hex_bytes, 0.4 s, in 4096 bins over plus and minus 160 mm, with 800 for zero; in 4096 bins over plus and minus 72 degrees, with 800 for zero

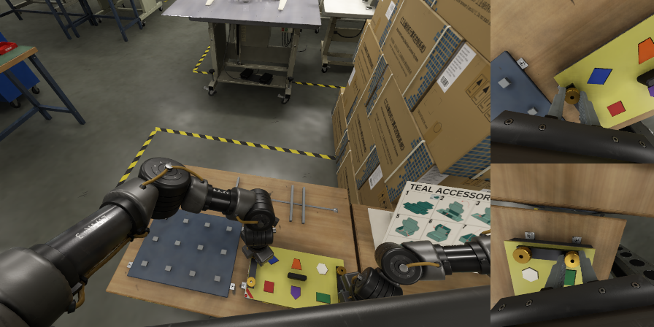R 303 774 80, 0 100 0, 15 0 -99, 25. L 35 773 218, 0 100 0, 57 0 -82, 25. Base. Head -6 52. Camera 817, 0 78 62, 100 0 0

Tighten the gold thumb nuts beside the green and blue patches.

8018007FB800800800A238007FF7FA8008008009E5800800800800800
